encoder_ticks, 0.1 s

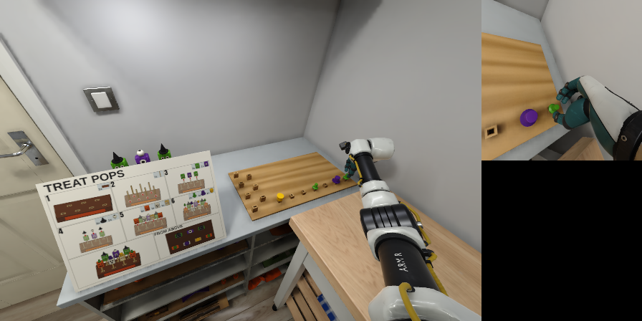R joints 46 53 46 30 -63 13, 473 -752 59, 0 0 -100, 69 -72 0, 25, tips 15 27 124, 24 67 125, 6 67 126, -10 40 66, -21 39 60. Torso joints 286. Base. Head -23 33. Camera 114 -42 579, 72 -33 -61, -40 -92 3
2571,2655,2569,2388,1332,2194,25,15,27,124,24,67,125,6,67,126,-10,40,66,-21,39,60,286,0,0,2048,1781,2422

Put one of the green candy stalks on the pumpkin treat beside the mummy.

2568,2646,2549,2385,1356,2190,25,15,27,124,24,66,125,6,67,125,-10,41,66,-21,39,59,286,0,0,2048,1782,2423
